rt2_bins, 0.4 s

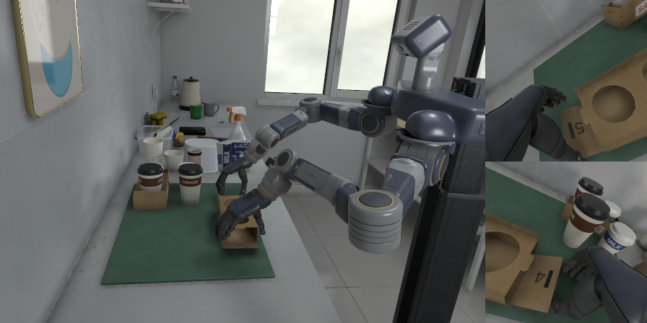R 562 -107 38, -3 24 -97, 99 10 0, 47, tips 15 16 124, 21 78 126, 4 78 125, -12 78 122, -27 80 109. L 501 196 67, 2 -8 -100, -96 -26 0, 96, tips 15 13 123, 21 -104 125, 4 -106 125, -12 -106 121, -28 -98 106. Base. Camera 437 1084 584, 8 -94 -33, -99 -10 6

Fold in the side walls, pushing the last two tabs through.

0 128 129 128 128 128 128 131 128 128 128 128 128 128 128 128 128 128 128 128 128 128 128 121 160 118 113 123 135 64 128 118 128 128 136 128 128 137 128 128 138 128 128 132 130 128 128 128
